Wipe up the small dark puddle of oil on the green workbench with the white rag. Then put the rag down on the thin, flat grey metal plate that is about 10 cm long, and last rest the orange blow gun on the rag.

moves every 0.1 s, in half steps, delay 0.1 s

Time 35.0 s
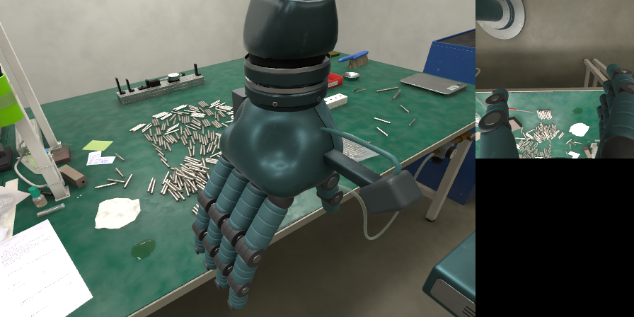C534 R505557306500600500415500447126t500424645i535574647m512574647r488574647l465574647

hold
R492504508500506500500t500503500i500496500m500496500r500496500l500496500
R479510520500514500500t500507500i500493500m500493500r500493500l500493500
R457520541500528502500t500510500i500490500m500490500r500490500l500490500
R436528563501542504500t500510499i500490499m500490499r500490499l500490499
R419538581501554504500t500509499i500490499m500490499r500490499l500490499
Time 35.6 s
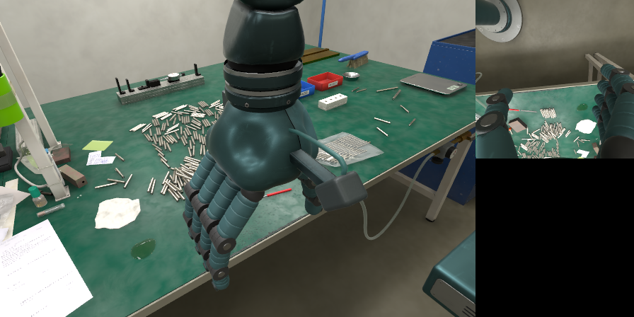C534 R498560313499600500407499462111t500433645i535563647m512563647r488563647l465563647

R408542591501560506500t500508500i500490500m500490500r500490500l500490500
R405544595500562508500t500507499i500490500m500490500r500490500l500490500
R405544595500564510500t500507499i500489500m500489500r500489500l500489500
R406544593499564512500t500507499i500488500m500488500r500488500l500488500
R405544595499564514500t500508500i500488500m500488500r500488500l500488500
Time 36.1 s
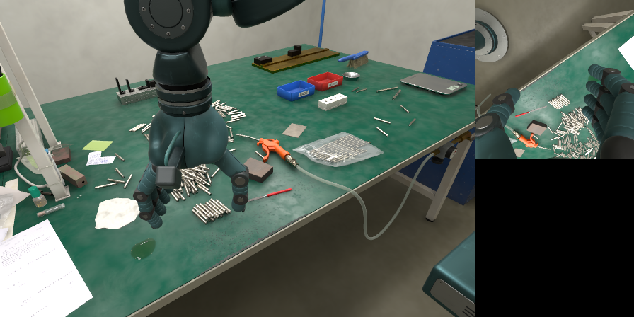C534 R477570334494600501401494509088t500442645i535549646m512549646r488549646l465549646

R406544593497562514500t500509500i500488500m500488500r500488500l500488500
R406544593496562516500t500510500i500488500m500488500r500488500l500488500
R406546593496562518500t500511500i500488500m500488500r500488500l500488500
R406544593493562519500t500511500i500495500m500495500r500495500l500495500
R405544595493562521500t500511500i500495500m500495500r500495500l500495500
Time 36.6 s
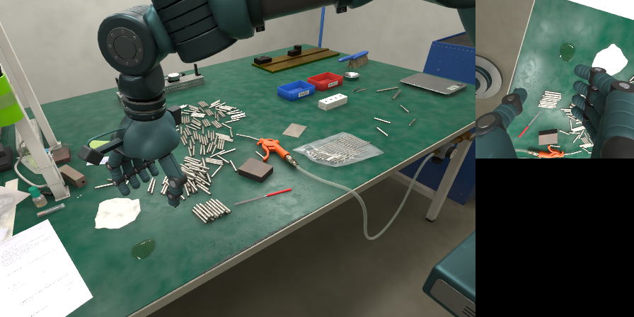C534 R453581357484599504421485559060t500453645i535531647m512531647r488531647l465531647

R403544594491562522500t500511500
R406544591490560524500t500511500
R414542586488556524500t500502500
R426534569491546522500t500510498i500495499m500495499r500495499l500495499
R447526551492532517500t500502500i500499500m500499500r500499500l500499500
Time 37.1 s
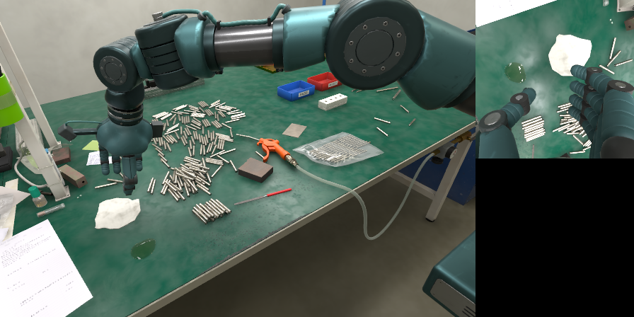C534 R429592380468594507466482592045t500464645i535527646m512527646r488527646l465527646

R469512527496518509500t500505500i500501500m500501500r500501500l500501500
R487506513499508504500t500507499i500499500m500499500r500499500l500499500
Rt500514497i500496499m500496499r500496499l500496499
Rt500501500i500501500m500501500r500501500l500501500
hold
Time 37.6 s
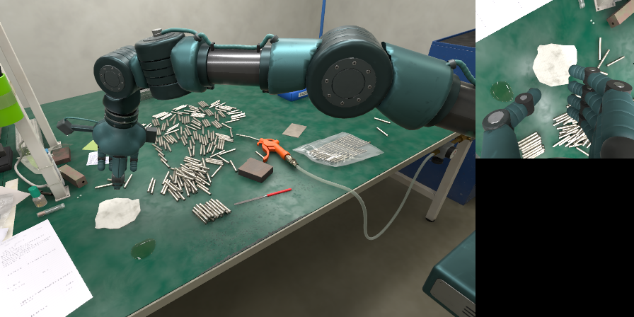C534 R425594384465593508475482595032t500474643i535525646m512525646r488525646l465525646

hold
R498502500500500502500t500497501
R493514502501500504500
R486530505502500507500
R474558506504500511500
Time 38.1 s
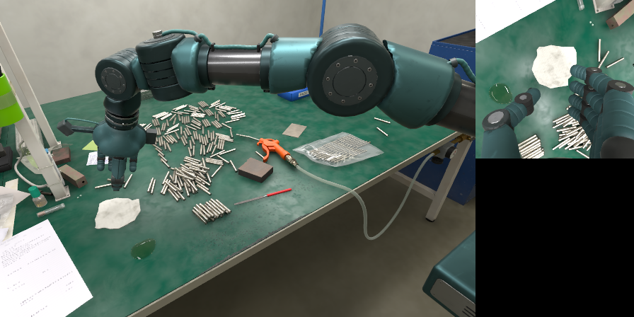C534 R424596384462592509475481595039t500470644i535528646m512528646r488528646l465528646

R465576508505500515500
R463588510505500515500
R465582508505500514500
R472572506502500511500
R481558504501500506500
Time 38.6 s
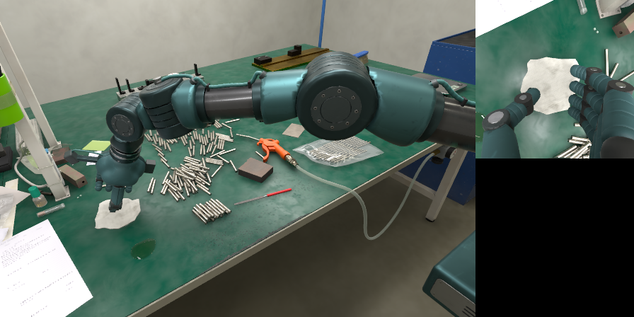C534 R415616386453587512477475594039t500470644i535528646m512528646r488528646l465528646

R488542505
R491532502
R496518501
hold
R500508502
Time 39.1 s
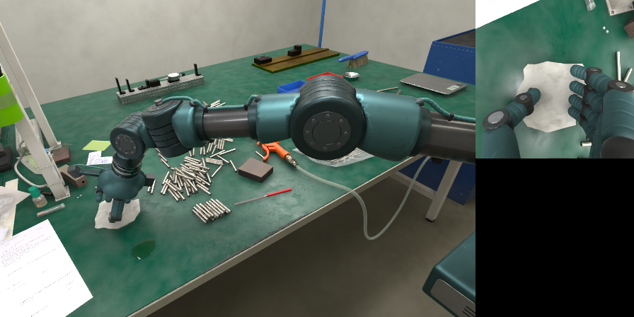C534 R414621387452587511478475594038t500471644i535528646m512528646r488528646l465528646

R500508502
hold
R503508495500500498500
R510508482500496492500t500498500
R518508469499492487500
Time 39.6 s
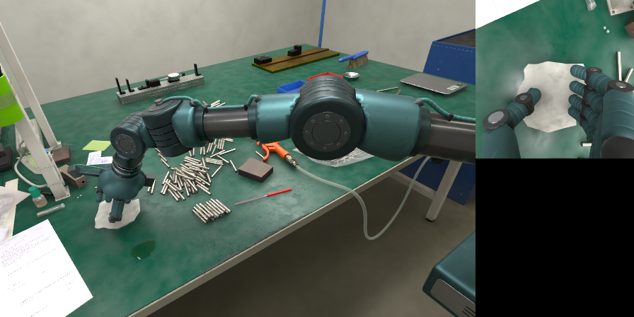C534 R414622386452587511477476594038t500472644i535528646m512528646r488528646l465528646

R522508458498488483500t500496501
R526506451496486481500
R528508445495488478500t500495501l500498500
R530508441495492478500t500494501
R533508438495496476500t500494501
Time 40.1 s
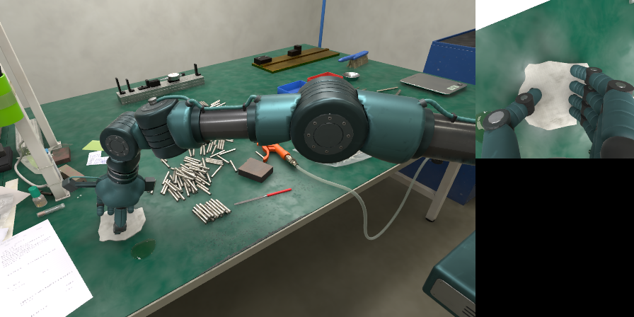C534 R420622374466594505465483592038t500472644i535528646m512528646r488528646l465530647

R536508435495498476500t500494502l500496500
R536508435495500476500
R537508433497500479500
R536508435496500481500l500497500
R538508435496500483500l500497500
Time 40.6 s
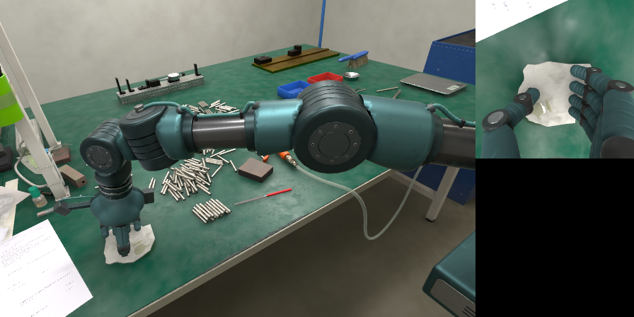C534 R428622360481598502462491592040t500469645i535528646m512528646r488528646l465528647

R538508443497500487500
R535508457
R528508486499500496500
R516508518t500498500
R500508543
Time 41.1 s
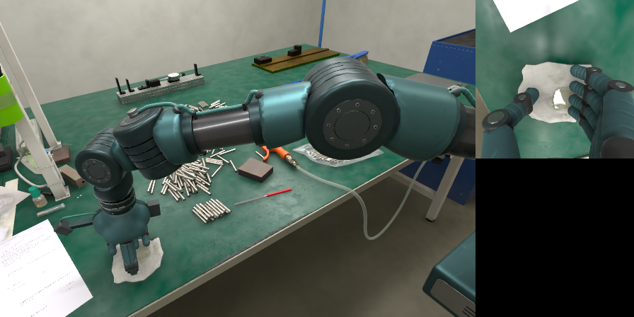C534 R436623352488599501461495592042t500467645i535528646m512528646r488528646l465526646

R488508551
R484506539t500502499l500502500
R491506510500500498500t500504499l500500501
R502506482501500496500
R516506461
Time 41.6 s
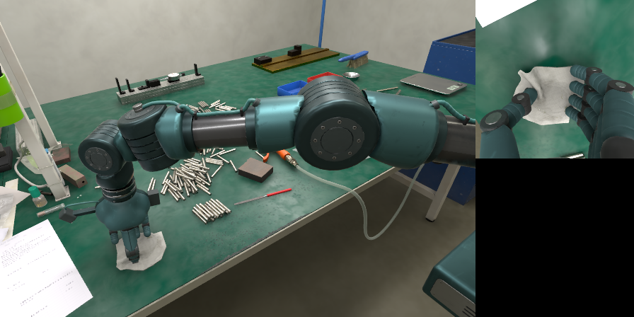C534 R434623358490599501462496592042t500467644i535528646m512528646r488528646l465526647

R526506453499498496500l500498500
R528508470499500498500i500499500m500499500r500499500
R521508499t500501500
R510506527
R495506548t500501500
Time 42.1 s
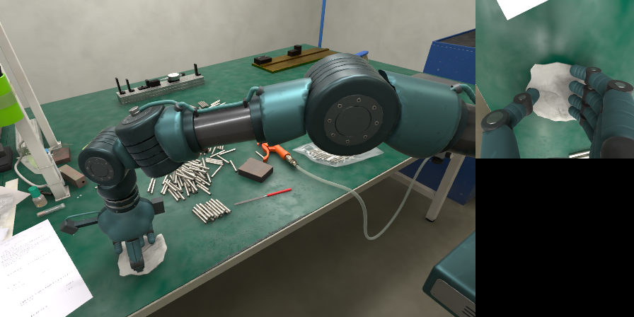C534 R438623354491600501461496592040t500469644i535527646m512527646r488527646l465525646

R484506548l500498500
R484506531499500498500
R493506504499500496500
R506506477499500496500t500501500
R518506457499500496500
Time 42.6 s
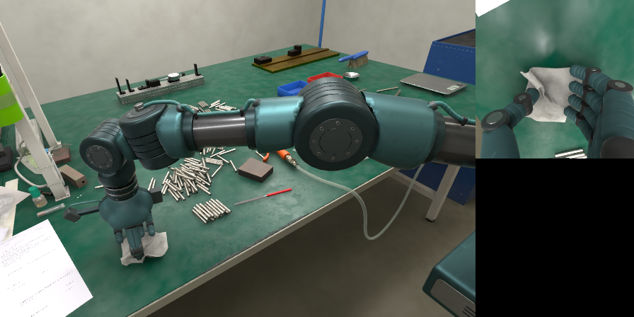C534 R436623359494600500461498592038t500470644i535527646m512527646r488527646l465525646

R528506453
R526506475
R520506501
R508506529
R493506548
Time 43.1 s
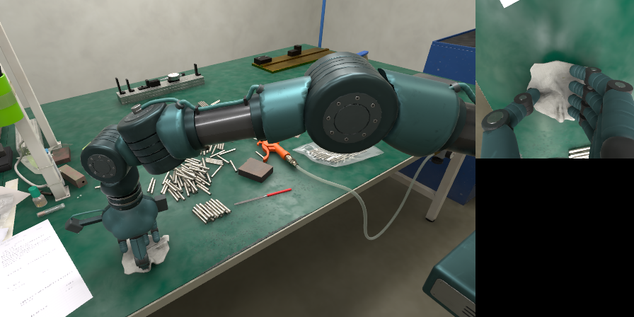C534 R440623355495600500461498592039t500470644i535527646m512527646r488527646l465524646

R484506548499500498500
R484506531
R496506501501500496500
R507506471501500496500t500501500
R519506455499500496500
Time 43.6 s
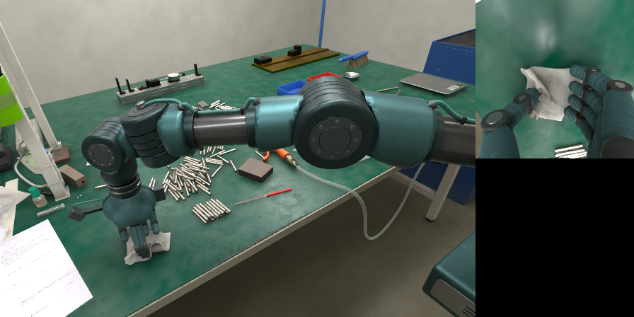C534 R438623359497600500461499592039t500470644i535527646m512527646r488527646l465526647

R527506455
R526506475499500498500
R518508502t500501500
R505506530i500499500m500499500
R492506552
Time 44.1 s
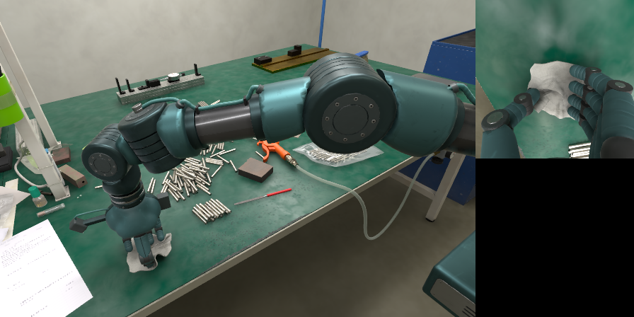C534 R442623355498600500460499592039t500469644i535527646m512527646r488527646l465525646

R484506548
R487506528499502498500
R497506495t500501500
R509506471
R519506455500500498500
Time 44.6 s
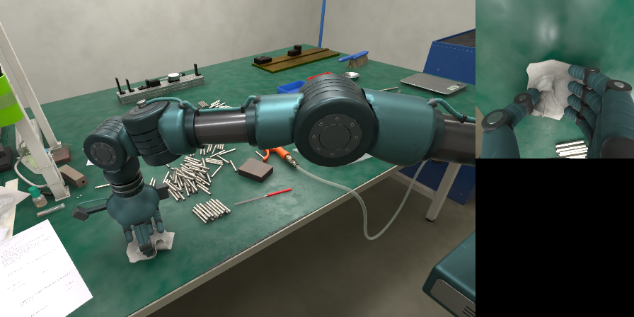C534 R440623361499600499461501592038t500470644i535525646m512526646r488526646l465523646

R529506456
R527506480t500499500
R518506510
R501506537
R487506553
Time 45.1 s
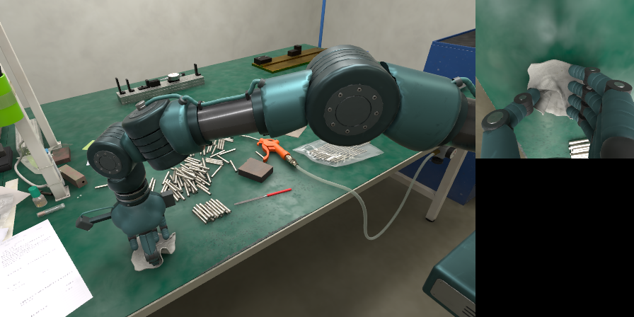C534 R445623358500600500461500592038t500469644i535525646m512525646r488526646l465523646

R483506543
R490506516i500502501
R503506486
R516506461
R525506455
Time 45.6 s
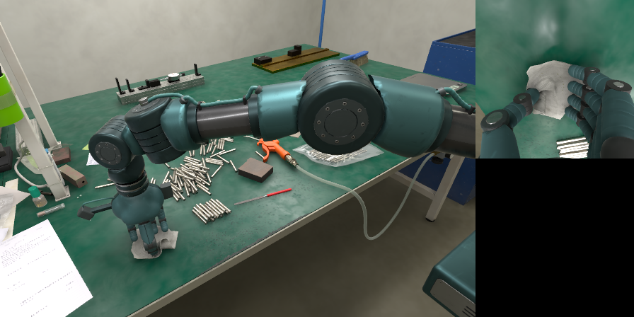C534 R443623360500600499462500592039t500469644i535528647m512526646r488527646l465524646

R530506468
R523506499t500501500
R507506532r500499500
R486506560498500500500
R469506577500500502500
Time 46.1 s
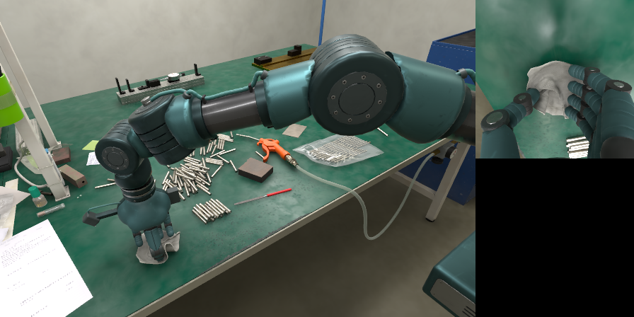C534 R446623361499600499461501592038t500469644i535524646m512525646r488525646l465522646

R458506580501500506500
R455504584503500515500
R459504577504500519500
R463502567503500521500
R475504545503500515500
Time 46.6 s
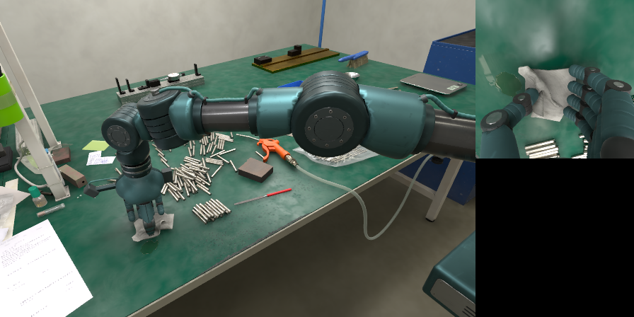C534 R436623378490599500461496592039t500468644i535526647m512525646r488525646l465520645

R486504525r500501500
hold
hold
hold
R495506485501500502500
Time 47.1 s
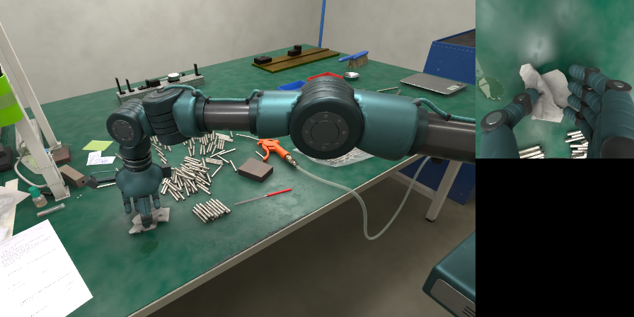C534 R434623382485599501461493592039t500468644i535526647m512525646r488526646l465520645

R488506464
R481506440501500504500
R479506431
R479506423499500504500
R480506427
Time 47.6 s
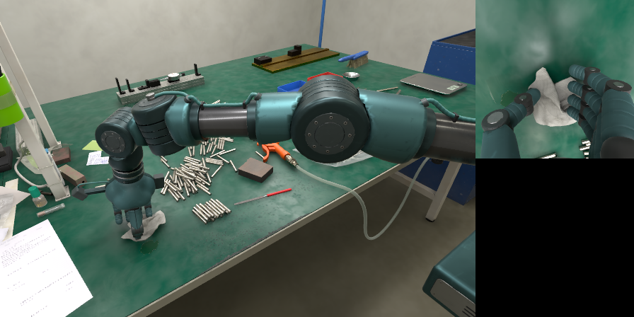C534 R431623371483599502462492592037t500470644i535526647m512525646r488526646l465527647

R490506438
R501506453498500500500
R511506462499500498500
R517506463
R518506461
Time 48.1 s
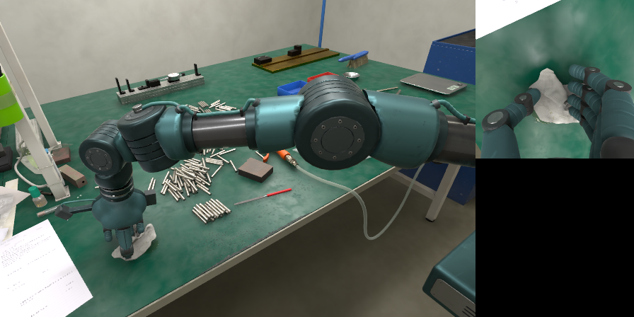C534 R430623358483599502461491592037t500471644i535526647m512525646r488526646l465529647

R515506464
R503506478
R492506498
R485506519
R487506530
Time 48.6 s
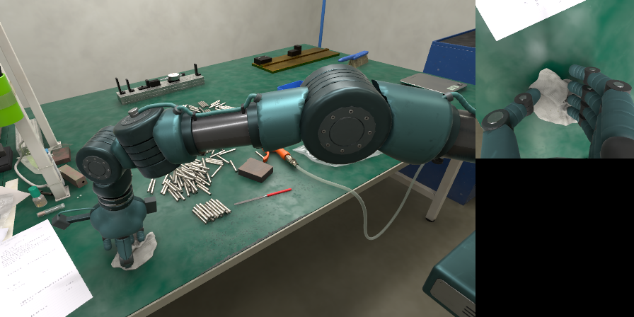C534 R431623355483599502461492592037t500470644i535526647m512525646r488526646l465525646

R491506537
R500506533499500498500
R511506515499500496500t500501500
R520506493
R525506473
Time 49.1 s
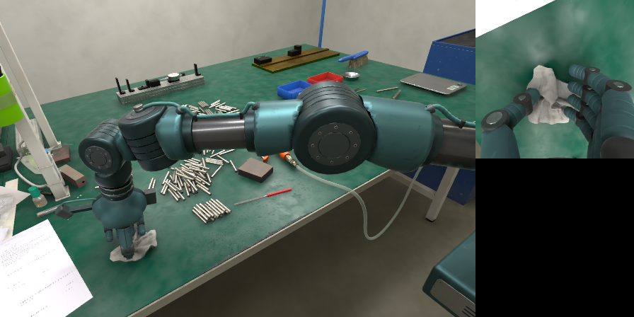C534 R430623360485599501461493592038t500469644i535526647m512525646r488526646l465522646

R522506466
R511506470
R501506480
R492506498
R488506518
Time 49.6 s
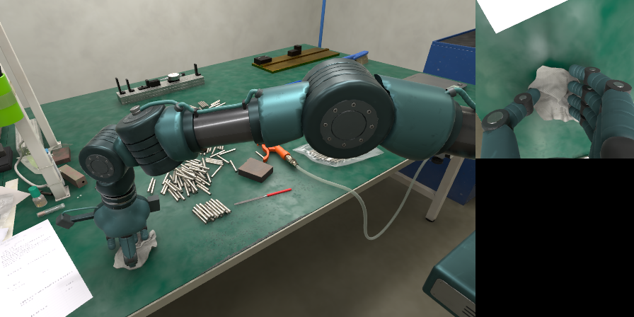C534 R433623355485599502461492592037t500470644i535526647m512525646r488526646l465529647

R486506534
R491506537
R504506528499500496500
R516506510499500494500
R521506489
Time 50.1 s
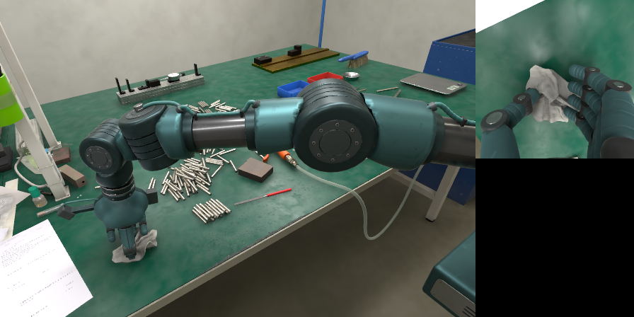C534 R432623361487599501461494592039t500469644i535526647m512525646r488526646l465521646

R523506475
R517506463
R512506466
R500506484
R490506506
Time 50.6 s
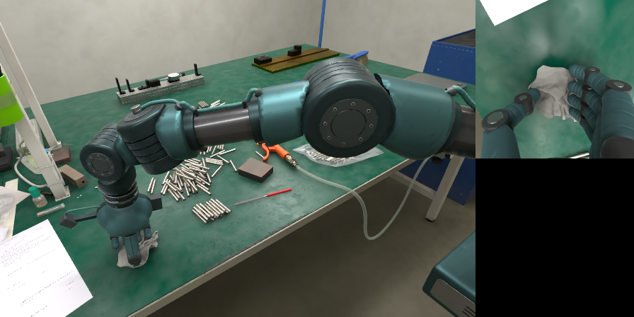C534 R435623355488599502461494592037t500470644i535526647m512525646r488526646l465529647

R484506525
R486506534498502500500
R496506534499502498500
R506506528
R515506508499500496500
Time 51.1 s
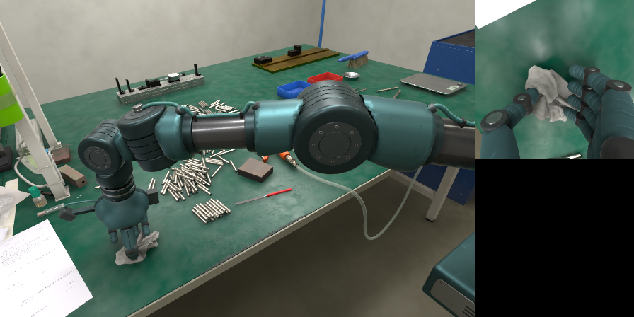C534 R433623360489599501461495592039t500468644i535526647m512525646r488526646l465521646

R522506487
R522506470
R519506465
R509506471
R498506483
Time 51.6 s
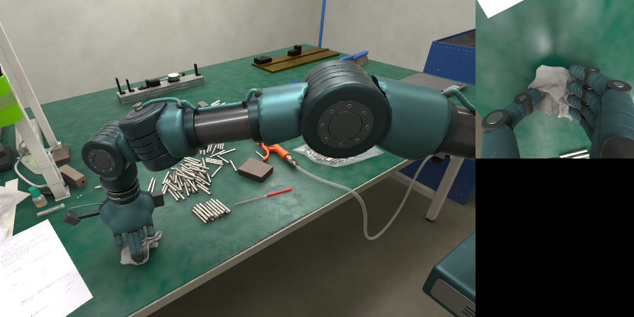C534 R437623357490600501461495592038t500470644i535526647m512525646r488526646l465529647

R490506506
R487506521
R489506536
R492506541
R498506551500500502500
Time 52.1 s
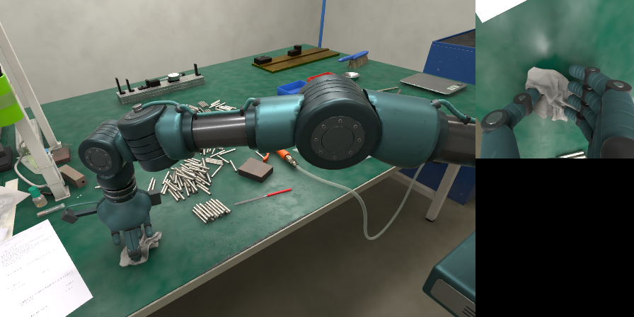C534 R434623361491600500461496592039t500468644i535526647m512525646r488526646l465521646

R499504557501500504500
R500504570501500506500
R497504573502500507500
R497504571502500509500
R497506557
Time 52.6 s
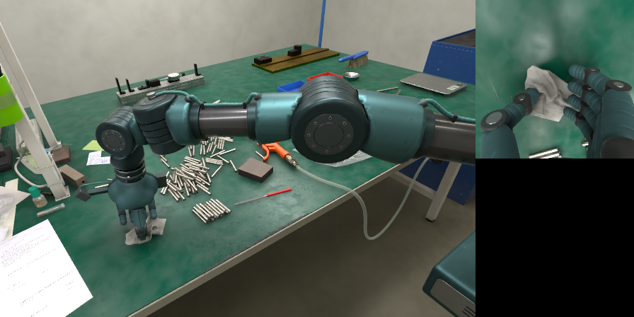C534 R433623376486599501461494592040t500468644i535526647m512525646r488526646l465520645

R499506539501500504500
hold
R501506506
hold
hold
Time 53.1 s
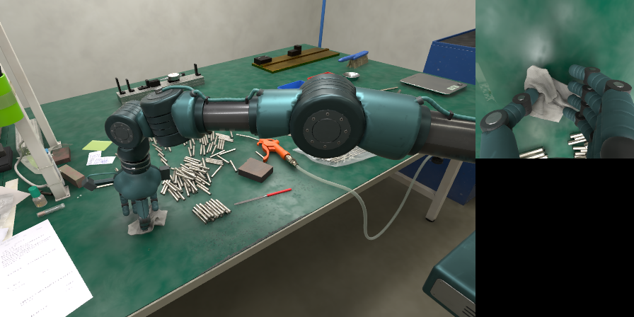C534 R433623380484599501461493592040t500467644i535526647m512525646r488526646l465520645

R495506485
R492506463
R487506441
R486506429
R485506424
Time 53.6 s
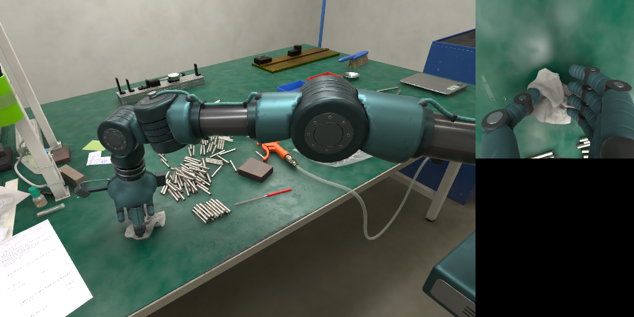C534 R432623373484599502462492592038t500470644i535526647m512525646r488526646l465526647

R487506425
R494506441
R503506453499500498500
R511506462497500495500
R518506461
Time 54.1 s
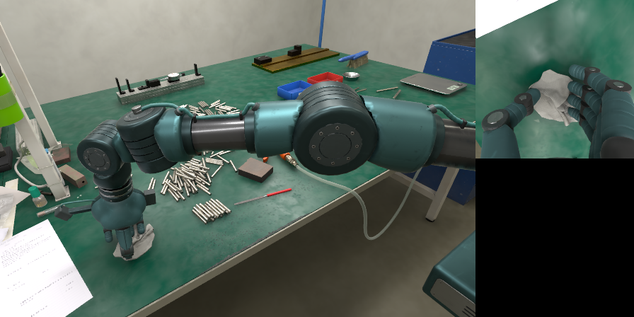C534 R430623359485599502461492592037t500470644i535526647m512525646r488526646l465528647

R519506461
R518506461
R507506479
R498506501
R489506522
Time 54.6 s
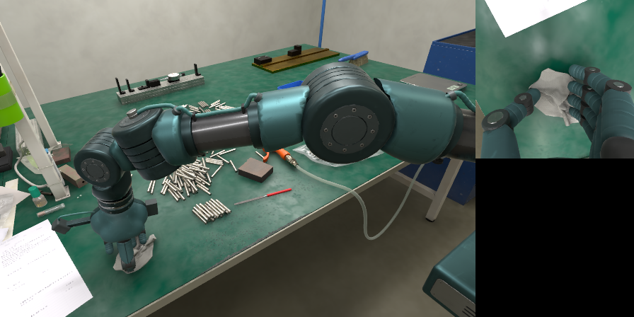C534 R433623353486599502461493592037t500470644i535526647m512525646r488526646l465527647

R488506534
R493506539499502498500
R501506537
R512506517499500494500
R521506497498500491500
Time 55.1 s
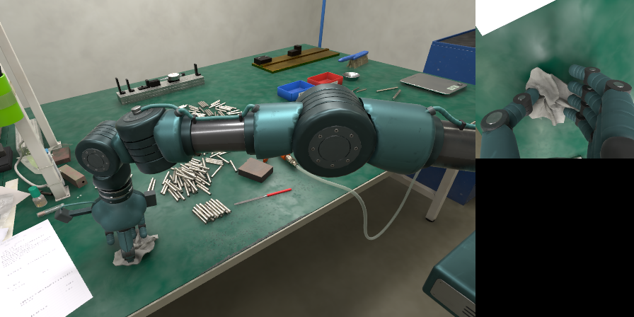C534 R432623360488599501462495592039t500469644i535526647m512525646r488526646l465521646

R524506477498500491500
R524506469499500494500
R520506470
R514506477
R502506499
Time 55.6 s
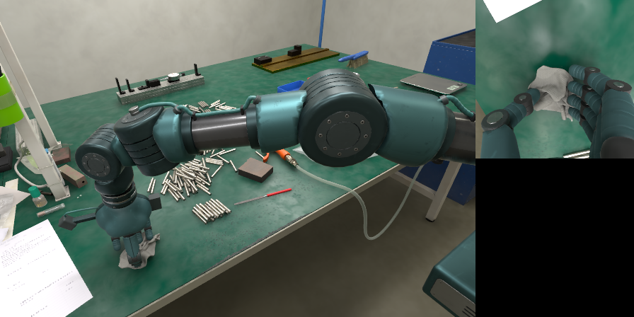C534 R436623354492600501461496592038t500470644i535526647m512525646r488526646l465528647

R495506519
R493506537
R496506542
R505506538499500496500
R518506529498500491500
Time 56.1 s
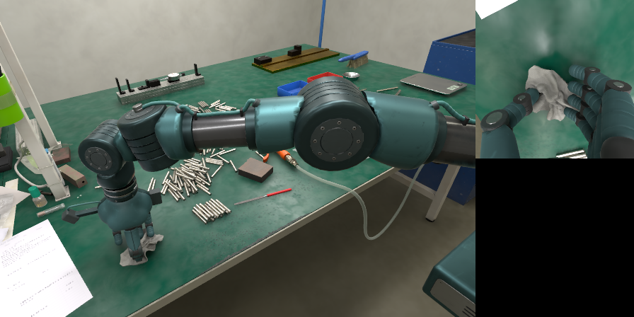C534 R435623360492600500461497592039t500468644i535526647m512525646r488526646l465521646

R529508517498500489500
R537508509498500489500
R540506503
R540506503499500494500
R529506501
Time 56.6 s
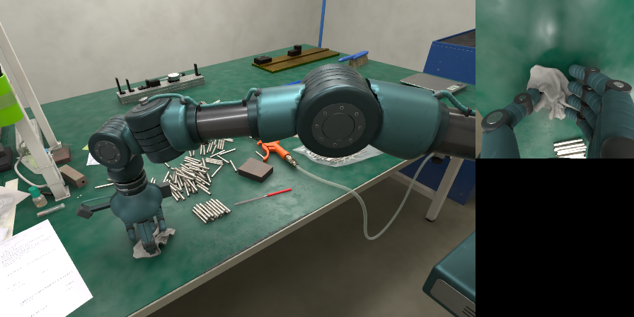C534 R442623363499600499461500592038t500470644i535526647m512525646r488526646l465522646

R514506501
hold
hold
Rt500502500
Rt500509498i500497499m500497500r500497500l500497500
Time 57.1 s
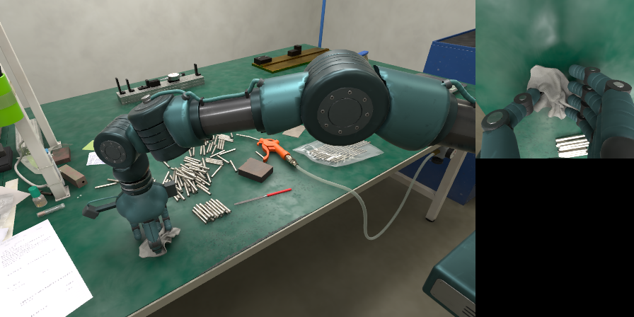C534 R445623363500600499461501592038t500470644i535526647m512525646r488526646l465523646

Rt500517495i500493498m500494499r500493499l500493499
Rt500523492i500490498m500491498r500490498l500490498
Rt500520493i500491498m500491498r500490498l500490498
Rt500515495i500492499m500492499r500491499l500491498
Rt500510497i500493499m500493499r500492499l500492498
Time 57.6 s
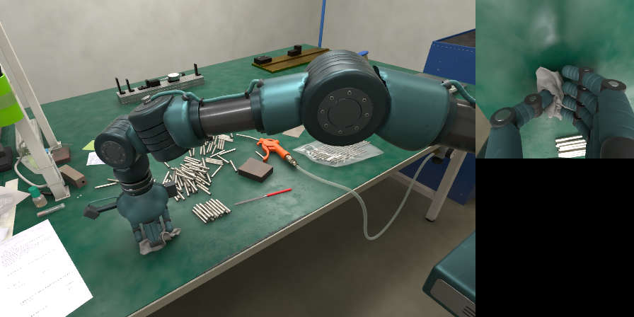C534 R445624363501600499461501592007t500491638i535515644m512516644r488517644l465513644

Rt500508498i500494499m500494499r500493499l500493499
Rt500507499i500495500m500493499r500492499l500494500
Ri500496500r500492499l500495500
Rt500508497i500496499m500492498r500490498l500496499
Ri500496499m500491497l500496499
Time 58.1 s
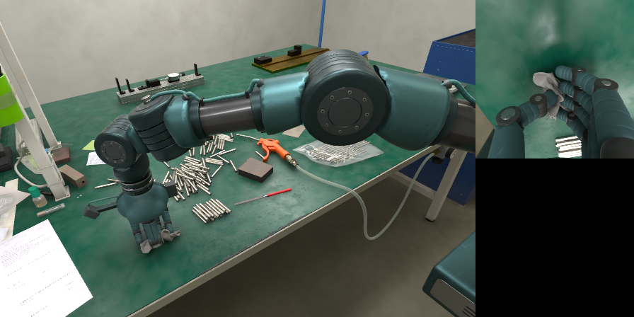C534 R445623363500600499461501592002t500494638i535508644m512514646r488515646l465505644

Rt500509496r500489497l500496499
Ri500497500m500490497
Rt500509496
Rt500510496r500488497
Ri500499500m500490497l500499500
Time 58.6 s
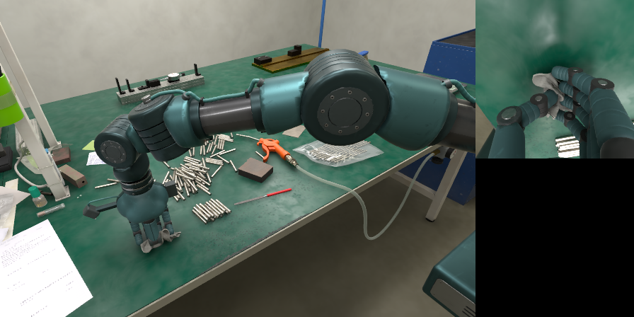C534 R445623363500600499461501592001t500495639i535504643m512513646r488515646l465501643

R502504499i500499500m500489497
R502490499t500511495l500498500
R506472499i500498500m500488496r500487496
R514444503500502500500l500498500
R523424508500506500500t500512494m500488496r500487496l500498500
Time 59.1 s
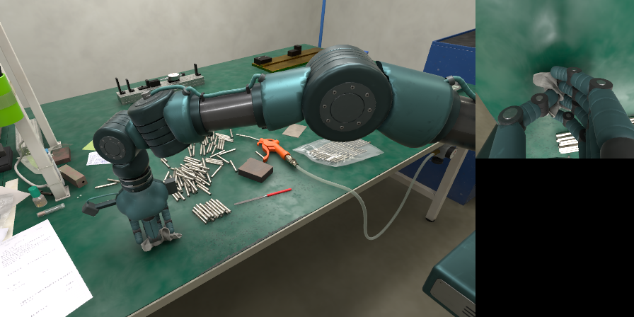C534 R445620363501600499461501592000t500495640i535503643m512513647r488514647l465500643

R536412511500510500500i500498500
R546412515500512500500m500487496
R542424514500510500500t500513494r500486495l500499500
R530448511500506500500t500513493m500487495l500499500
R517474506500504500500m500487495
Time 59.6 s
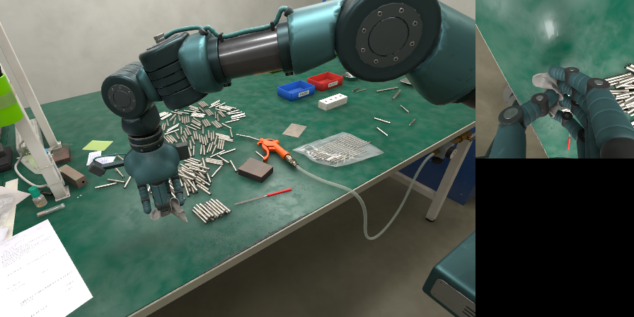C534 R454601366500600499468500595000t500495640i535501643m512513648r488513648l465498643

Rt500514493i500499500m500486495l500499500
hold
R498500500500500498500l500499500
Ri500499499r500485494
Rt500514492m500485494l500499499
